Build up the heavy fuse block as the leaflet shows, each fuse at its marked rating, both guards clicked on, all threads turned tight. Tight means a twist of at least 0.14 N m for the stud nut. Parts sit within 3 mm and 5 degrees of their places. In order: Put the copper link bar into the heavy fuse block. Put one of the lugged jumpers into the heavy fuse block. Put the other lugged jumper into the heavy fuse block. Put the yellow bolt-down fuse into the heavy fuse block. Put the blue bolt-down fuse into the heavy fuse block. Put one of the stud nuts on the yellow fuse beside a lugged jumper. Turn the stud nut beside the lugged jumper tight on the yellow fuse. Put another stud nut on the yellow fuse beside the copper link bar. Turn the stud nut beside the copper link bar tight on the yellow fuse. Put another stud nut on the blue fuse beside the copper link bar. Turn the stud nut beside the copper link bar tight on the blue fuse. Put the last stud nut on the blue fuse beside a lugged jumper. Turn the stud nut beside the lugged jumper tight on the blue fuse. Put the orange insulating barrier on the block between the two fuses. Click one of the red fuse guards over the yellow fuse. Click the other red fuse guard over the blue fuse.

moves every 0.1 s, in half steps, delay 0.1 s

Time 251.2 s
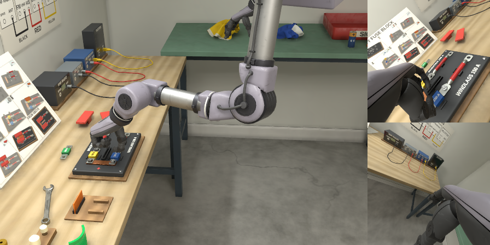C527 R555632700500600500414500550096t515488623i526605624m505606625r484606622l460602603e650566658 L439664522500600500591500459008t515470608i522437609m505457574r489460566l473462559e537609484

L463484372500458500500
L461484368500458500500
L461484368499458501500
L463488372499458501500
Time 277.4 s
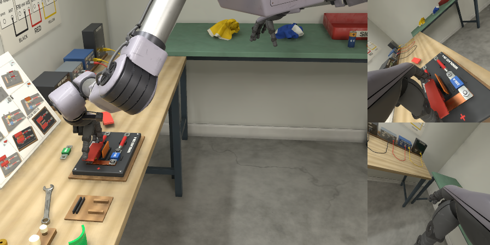C527 R578632685500600500436500577096t515488623i526605624m505606625r484606622l460602603e654567613 L426661528497600499487499401095t512508624i526398626m505397626r488457556l472460551e469580447

Lr500502506l500502505
L500500500t501501500r500500505l500501504
L499498504500498500500
L498484532500492500500r500500502
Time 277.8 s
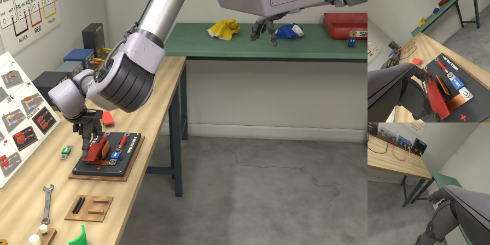C527 R578632685500600500436500577096t515488623i526605624m505606625r484606622l460602603e654567613 L426660528497600499487499401096t514512623i526396625m505394625r489460564l473463558e468579446

L499474571500486500500
L498478607501480499500
L498492627500476497500
L499500637500474497500
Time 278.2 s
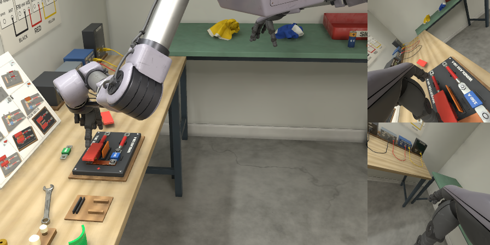C527 R578632685500600500436500577096t515488623i526605624m505606625r484606622l460602603e654567613 L425656540497600499496499400096t515512623i526396625m505394625r489460566l473463559e473590455

L499500640500474500500
L497500636500474500500
L497500636500474500500
L499500637501474499500
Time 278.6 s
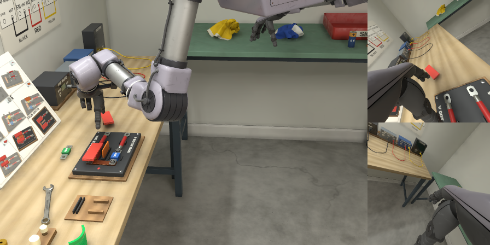C527 R578632685500600500436500577096t515488623i526605624m505606625r484606622l460602603e654567613 L425656568499600499515499401096t515512623i526396625m505394625r489460566l473463559e485608489

L499504632500476500500
L498528596501482501500
L498550558501488501500
L500546520
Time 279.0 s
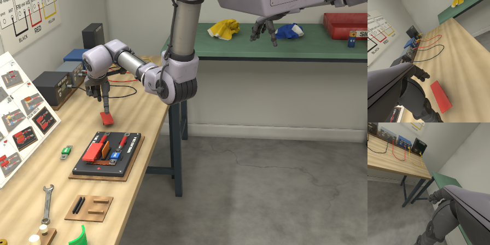C527 R578632686500600500436500577096t515488623i526605624m505606625r484606622l460602603e654567613 L425658594500600500531499405096t515512623i526396625m505394625r489460566l473463559e491609518

L499526504
L499512499
hold
hold
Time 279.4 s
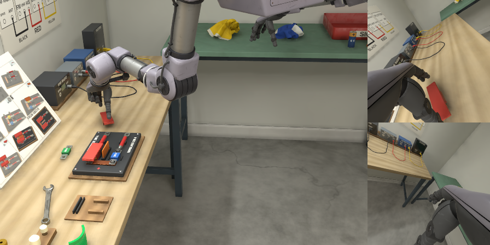C527 R578632685500600500436500577096t515488623i526605624m505606625r484606622l460602603e654567613 L425664597500600500533500406096t515512623i526396625m505394625r489460566l473463559e491608521

hold
L501514499
L500526497
L500528497
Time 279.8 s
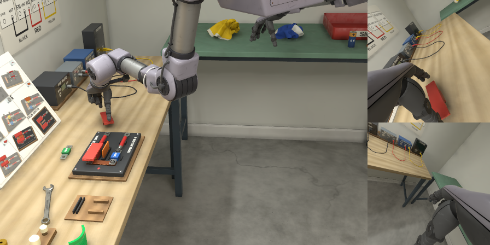C527 R578632685500600500436500577096t515488623i526605624m505606625r484606622l460602603e654567613 L425666597500600500533500406096t515512623i526396625m505394625r489460566l473463559e491609521

L500520497
L500512500
L500510500
hold
